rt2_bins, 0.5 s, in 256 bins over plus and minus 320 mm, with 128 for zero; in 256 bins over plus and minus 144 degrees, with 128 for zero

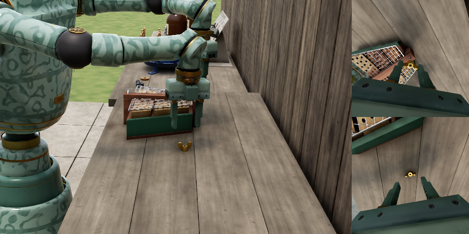R 610 -120 81, 0 0 -100, 85 52 0, 55. L 588 80 155, 0 -1 -100, 84 -54 1, 39. Base. Camera 911 -1284 518, -26 91 -33, 96 28 4

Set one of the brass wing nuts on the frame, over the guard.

0 128 128 106 128 128 127 127 128 128 128 128 128 128 188 128 128 128
